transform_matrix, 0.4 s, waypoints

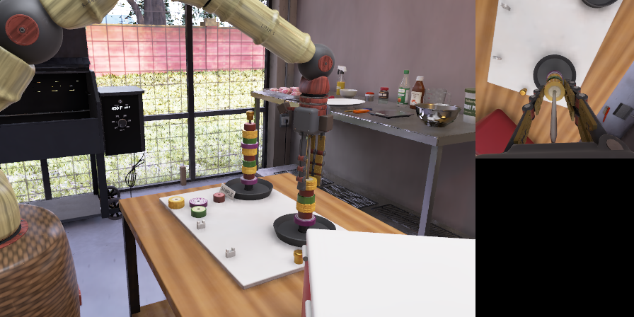R 733 -128 161, -1 1 -100, 93 37 0, 43. Camera 117 -834 487, 49 82 -29, 86 -51 1
matrix: -0.365 0.931 -0.007 0.733 0.931 0.365 0.005 -0.128 0.007 -0.004 -1.000 0.161; gripper: 0.043

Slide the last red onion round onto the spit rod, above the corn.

matrix: -0.365 0.931 -0.006 0.731 0.931 0.365 0.008 -0.127 0.010 -0.003 -1.000 0.161; gripper: 0.052
